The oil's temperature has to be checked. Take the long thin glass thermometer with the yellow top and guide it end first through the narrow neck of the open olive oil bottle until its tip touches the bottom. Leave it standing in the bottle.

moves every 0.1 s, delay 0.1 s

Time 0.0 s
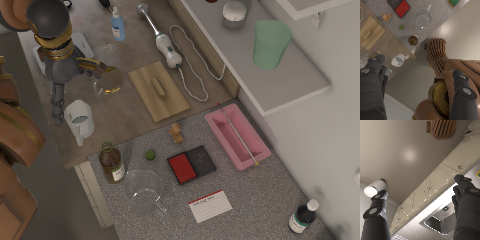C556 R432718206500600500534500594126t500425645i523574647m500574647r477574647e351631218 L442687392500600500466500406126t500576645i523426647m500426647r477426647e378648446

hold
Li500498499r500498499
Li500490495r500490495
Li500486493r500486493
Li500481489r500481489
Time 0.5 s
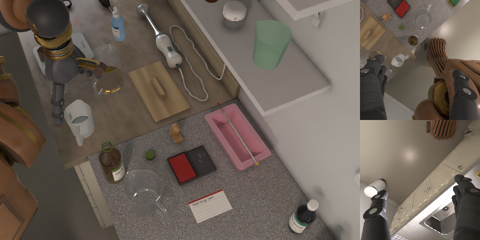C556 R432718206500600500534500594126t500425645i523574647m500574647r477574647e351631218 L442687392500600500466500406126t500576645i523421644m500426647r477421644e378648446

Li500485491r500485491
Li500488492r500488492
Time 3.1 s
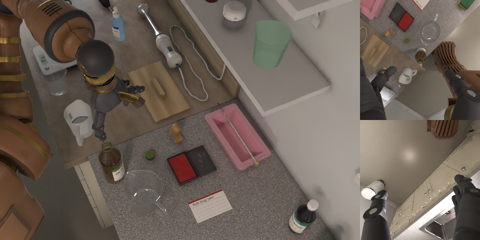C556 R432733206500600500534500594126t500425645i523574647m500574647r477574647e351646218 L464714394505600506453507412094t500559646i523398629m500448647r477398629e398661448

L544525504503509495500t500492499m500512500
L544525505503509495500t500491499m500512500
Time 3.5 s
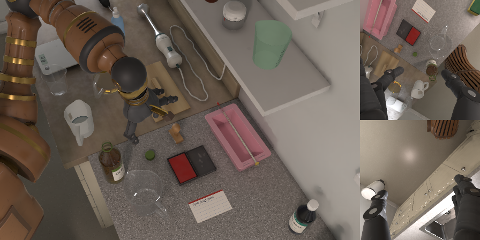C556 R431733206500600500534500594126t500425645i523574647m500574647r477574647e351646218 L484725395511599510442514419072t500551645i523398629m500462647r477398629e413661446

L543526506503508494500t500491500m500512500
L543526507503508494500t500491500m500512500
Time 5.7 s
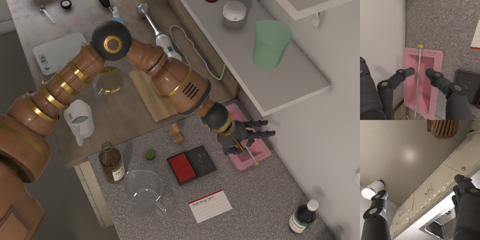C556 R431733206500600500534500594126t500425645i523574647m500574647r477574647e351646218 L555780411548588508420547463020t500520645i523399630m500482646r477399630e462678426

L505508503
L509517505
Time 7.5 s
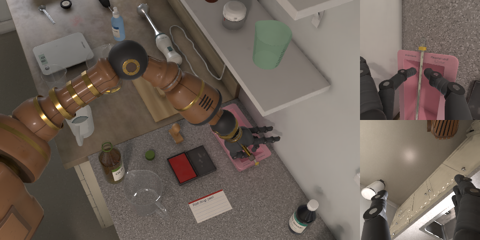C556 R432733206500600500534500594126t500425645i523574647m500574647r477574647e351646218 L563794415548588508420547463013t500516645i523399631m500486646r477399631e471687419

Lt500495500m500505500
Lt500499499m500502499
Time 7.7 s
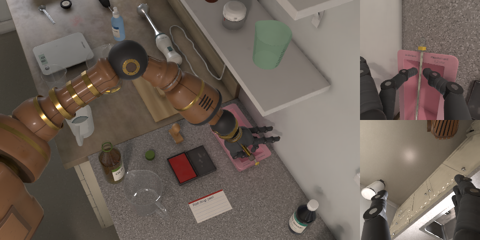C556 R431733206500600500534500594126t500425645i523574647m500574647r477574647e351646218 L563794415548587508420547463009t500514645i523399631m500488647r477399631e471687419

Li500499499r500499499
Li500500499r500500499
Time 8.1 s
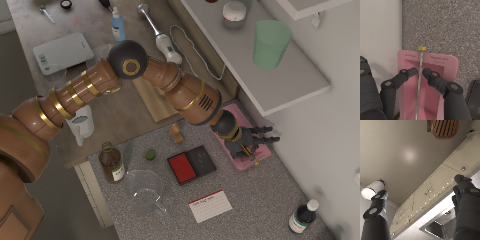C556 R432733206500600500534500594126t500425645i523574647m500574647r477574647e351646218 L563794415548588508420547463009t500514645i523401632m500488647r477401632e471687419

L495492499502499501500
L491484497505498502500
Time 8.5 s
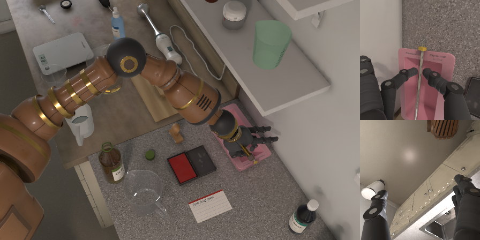C556 R432733207500600500534500594126t500425645i523574647m500574647r477574647e351646218 L561791414546588512420547463009t500514645i523404635m500488647r477404635e470684419

L478464500511493505500
L476464504511493505500
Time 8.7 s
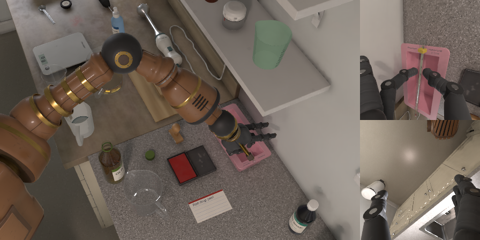C556 R432733206500600500534500594126t500425645i523574647m500574647r477574647e351646218 L557784414542588520420547463009t500514645i523402633m500488647r477402633e467679418

L476465509512493506500
L475467512512493506500
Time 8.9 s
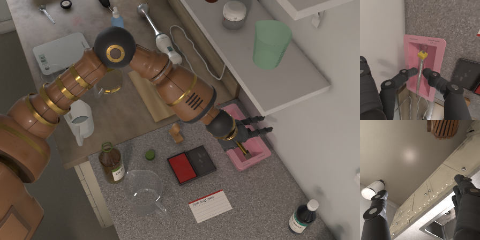C556 R431733206500600500534500594126t500425645i523574647m500574647r477574647e351646218 L552776415538588530420547463009t500514645i523401632m500488647r477401632e464673418

L476470514511493506500
L478474516510494506500
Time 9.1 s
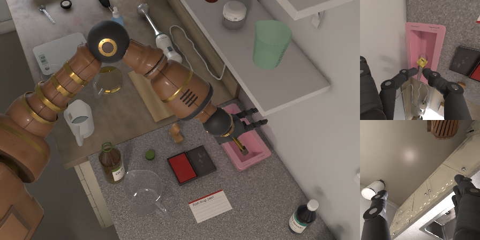C556 R431733206500600500534500594126t500425645i523574647m500574647r477574647e351646218 L546769418533586539420548463009t500514645i523400632m500488646r477400632e461669418

L481480515509495505500
L485486513507496504500
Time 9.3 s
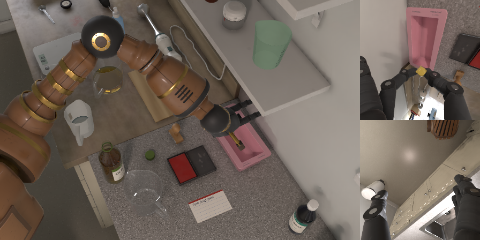C556 R431733206500600500534500594126t500425645i523574647m500574647r477574647e351646218 L541763421528584547420547463008t500514645i523400632m500488646r477400632e458667419

L492492508504497502500
L497497503502499501500
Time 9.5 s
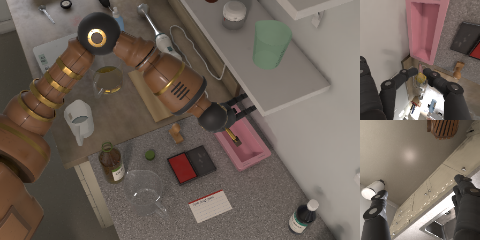C556 R431733206500600500534500594126t500425645i523574647m500574647r477574647e351646218 L538759424524582552420547463008t500514645i523400632m500488646r477400632e456666421

hold
hold
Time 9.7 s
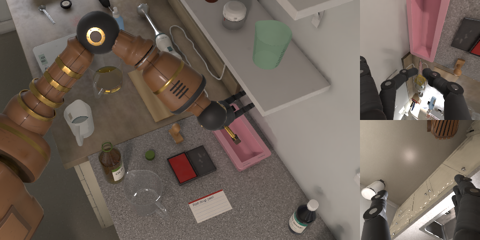C556 R431733206500600500534500594126t500425645i523574647m500574647r477574647e351646218 L537759425523581553420547463008t500514645i523400632m500488646r477400632e456666421

Lt500497499m500504498
L500500500t500494498i500502501m500509496r500502501
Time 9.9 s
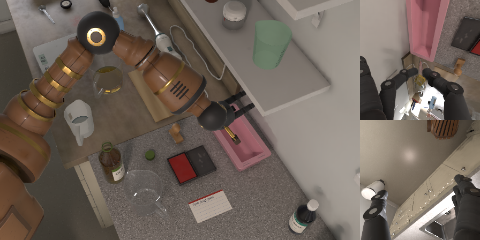C556 R432733206500600500534500594126t500425645i523574647m500574647r477574647e351646218 L537759425523581554420547463008t500514645i523400632m500488646r477400632e456666420

Lt500493498i500505504m500510496r500505504
Li500507505r500507505
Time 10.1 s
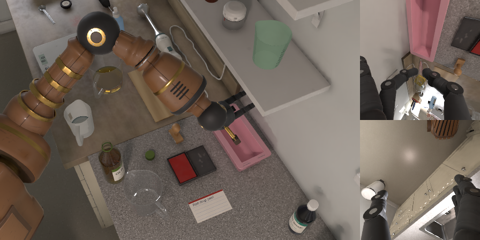C556 R431733206500600500534500594126t500425645i523574647m500574647r477574647e351646218 L537759425523581554420547463006t500513644i523403634m500489646r477403634e456666420

Li500505504r500505504
Li500503502m500510496r500503502
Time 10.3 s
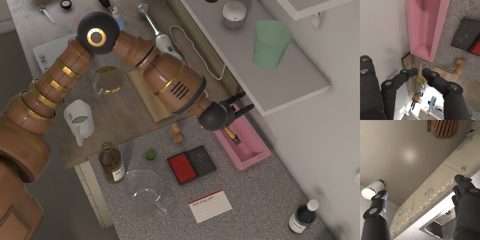C556 R431733206500600500534500594126t500425645i523574647m500574647r477574647e351646218 L537759425523581554420547463006t500513644i523407637m500489646r477407637e456666420

L498498500500499500500
L491491499499497499500
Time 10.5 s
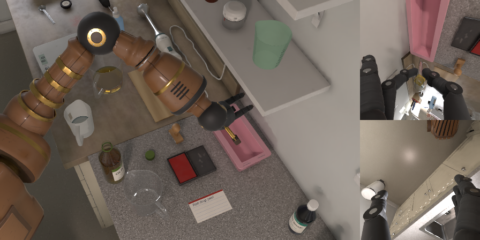C556 R432733206500600500534500594126t500425645i523574647m500574647r477574647e351646218 L537759425523581554420547463006t500513645i523411640m500489646r477411640e456666420

L483483498498494498500
L475476496496490497500
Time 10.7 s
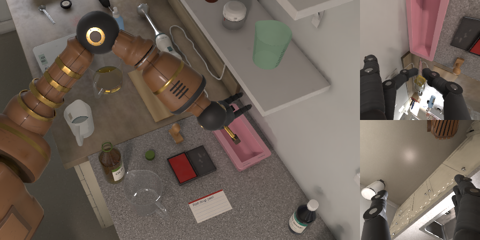C556 R432733206500600500534500594126t500425645i523574647m500574647r477574647e351646218 L536757425522581554421547461006t500513645i523413641m500490646r477413641e455665421

L468471494495488496500
L464467493494487495500t500493497i500498499m500511496r500498499
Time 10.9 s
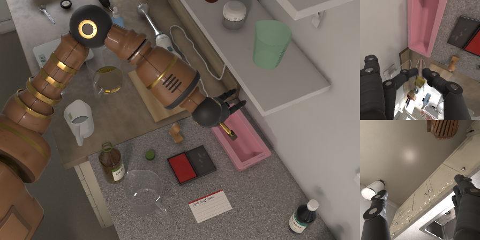C556 R432733206500600500534500594126t500425645i523574647m500574647r477574647e351646218 L531752424520582553425548454006t500513645i523413642m500490646r477413642e450663425

L463466492492486495500t500491496m500513494
L462466490491486495500t500490496m500515493
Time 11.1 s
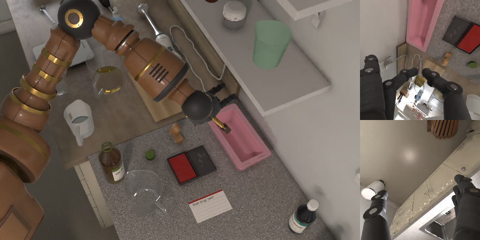C556 R432733206500600500534500594126t500425645i523574647m500574647r477574647e351646218 L523745422519584551432549445005t500513645i523413642m500490646r477413642e443661430

L462467489491486495500t500489495m500518492
L462467489491486494500t500487494m500520490
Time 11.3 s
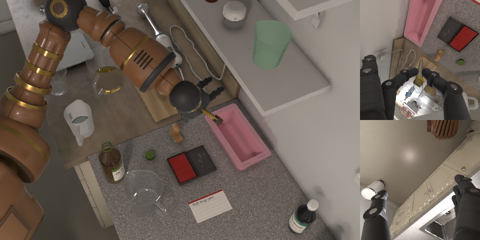C556 R431733206500600500534500594126t500425645i523574647m500574647r477574647e351646218 L514738420518587547440547435005t500512644i523412641m500490646r477412641e435660435

L461467489491486494500t500486494m500522489
L460468489491486494500m500521489
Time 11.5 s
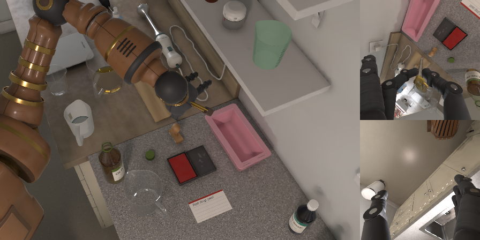C556 R432733206500600500534500594126t500425645i523574647m500574647r477574647e351646218 L504729417518589541452544424004t500512644i523412640m500490646r477412640e423661442

L460469489490486494500
L459469489490486495500m500521489
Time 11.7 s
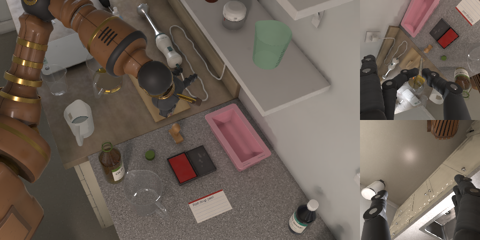C556 R431733206500600500534500594126t500425645i523574647m500574647r477574647e351646218 L495722414518591537463541417004t500512644i523412640m500491646r477412640e415663446

L459469490490486495500
L459470491490486494500
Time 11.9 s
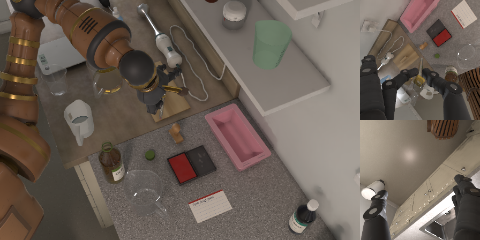C556 R431733206500600500534500594126t500425645i523574647m500574647r477574647e351646218 L486715412519593532474536410004t500512644i523412640m500491646r477412640e407663449

L458471492490486494500
L458473492489487495500
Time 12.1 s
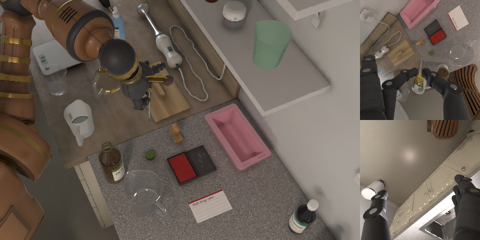C556 R432733206500600500534500594126t500425645i523574647m500574647r477574647e351646218 L479710410520594528482531407004t500512644i523412640m500491646r477412640e403664450

L458475492489487495500
L460479492490488495500
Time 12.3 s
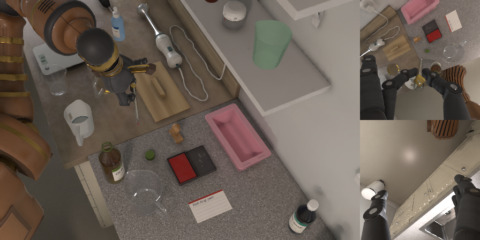C556 R431733206500600500534500594126t500425645i523574647m500574647r477574647e351646218 L470704408523595522493524403004t500512644i523412640m500491646r477412640e395666452

L463484492490489496500
L468489492491490498500
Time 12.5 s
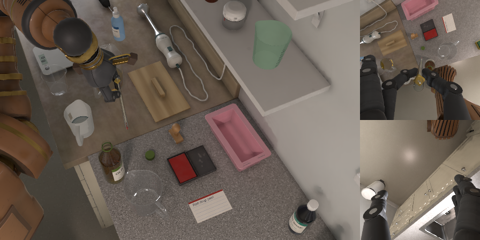C556 R431733206500600500534500594126t500425645i523574647m500574647r477574647e351646218 L459699406526595516505515401004t500512644i523412640m500491646r477412640e383670453

L473493494492492499500
L479496495494494499500
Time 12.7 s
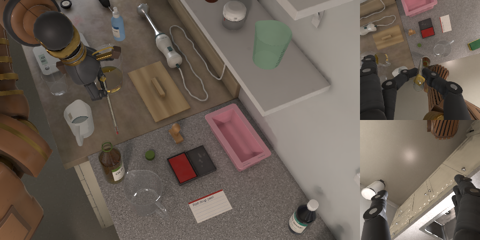C556 R431733206500600500534500594126t500425645i523574647m500574647r477574647e351646218 L452697404526596512512509401004t500512644i523412640m500491646r477412640e378672453

L485499496496496499500
L492499497498498500500t500488495m500518492
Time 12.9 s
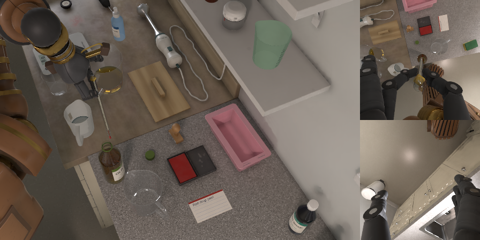C556 R431733206500600500534500594126t500425645i523574647m500574647r477574647e351646218 L448696403527596509516505401004t500512644i523412640m500491646r477412640e375674453

L498499499t500493497m500511495
Lt500494498m500509497
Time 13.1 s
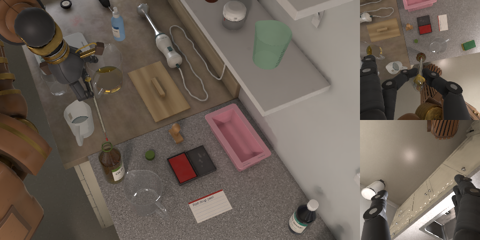C556 R431733207500600500534500594126t500425645i523574647m500574647r477574647e351646218 L447696403527596508517504402004t500512644i523412640m500490646r477412640e375674453

Lm500509496
L500501500t500494498
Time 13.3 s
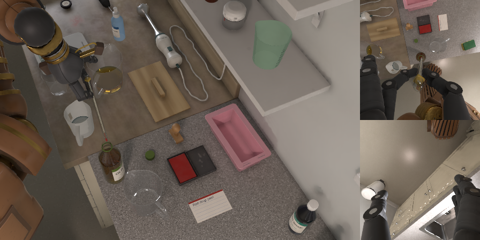C556 R431733206500600500534500594126t500425645i523574647m500574647r477574647e351646218 L447696403527596508517504402005t500512644i523412640m500490646r477412640e375674453

L501505499501500502500m500510496
L502509498502500503500
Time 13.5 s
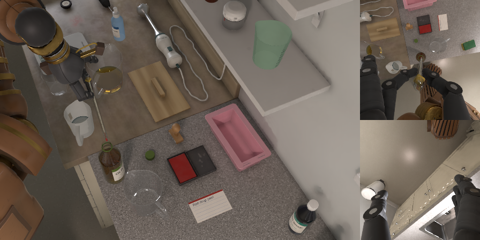C556 R432733206500600500534500594126t500425645i523574647m500574647r477574647e351646218 L447696403527596508517504402005t500512645i523412640m500490646r477412640e375674453

L502511498502500502500
L501511499
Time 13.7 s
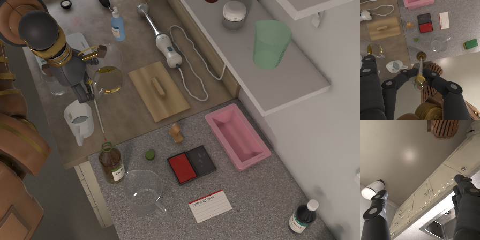C556 R431733206500600500534500594126t500425645i523574647m500574647r477574647e351646218 L447698402524596510517505402005t500513645i523412640m500490646r477412640e377673453

L500512500
L499513501
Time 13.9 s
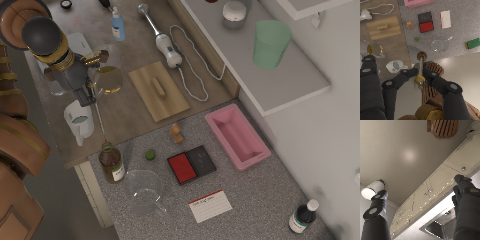C556 R432733206500600500534500594126t500425645i523574647m500574647r477574647e351646218 L448702402524597510517506402005t500513645i523412640m500490646r477412640e380676456

L500513501
L500512500
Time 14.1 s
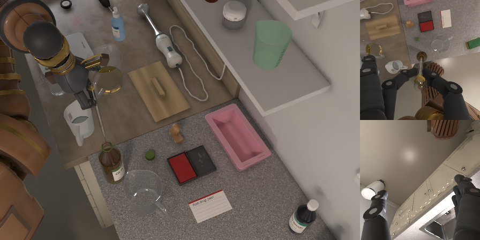C556 R431733206500600500534500594126t500425645i523574647m500574647r477574647e351646218 L448705402524596510517506402005t500513645i523412640m500490646r477412640e385680459

L500507500
hold
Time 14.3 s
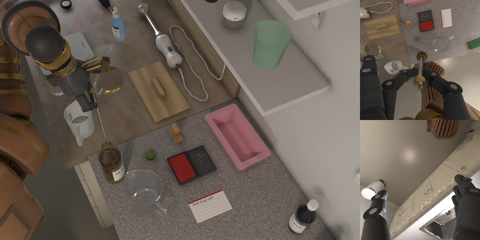C556 R431733207500600500534500594126t500425645i523574647m500574647r477574647e351646218 L448707402524597510517506402005t500513645i523412640m500490646r477412640e387682460

hold
hold
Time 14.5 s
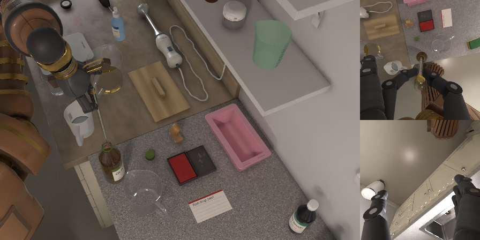C556 R432733206500600500534500594126t500425645i523574647m500574647r477574647e351646218 L448707402524597510517506402005t500513645i523412640m500490646r477412640e388683461

hold
L500500500
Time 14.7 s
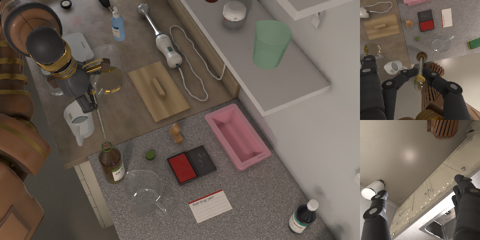C556 R431733206500600500534500594126t500425645i523574647m500574647r477574647e351646218 L448707402524596510517506402005t500513645i523412640m500490646r477412640e388683461

R500503500e500503500 L500503500e500503500
R500508500e500508500 L500508500e500508500
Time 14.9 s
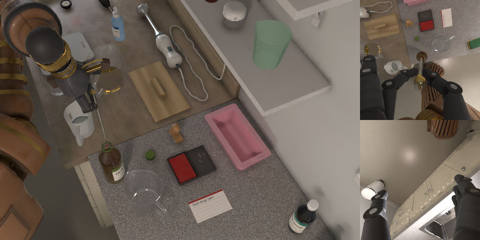C556 R431733206500600500534500594126t500425645i523574647m500574647r477574647e351646218 L448707402524597510517506402005t500513645i523412640m500490646r477412640e388683461

R500513500e500514501 L500513500e499513499
R500518500e500519500 L500518500e500519500
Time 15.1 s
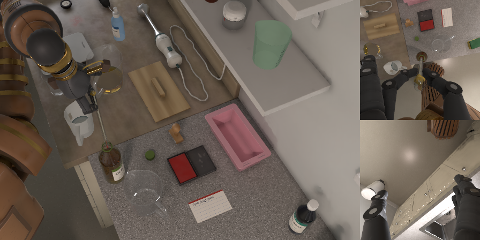C556 R431735206500600500534500594126t500425645i523574647m500574647r477574647e351648218 L448709402524597510517506402005t500513645i523412640m500490646r477412640e388685461

R500523500e500521499 L500523500e506526503
R500525500e501522497 L500526500e511530505
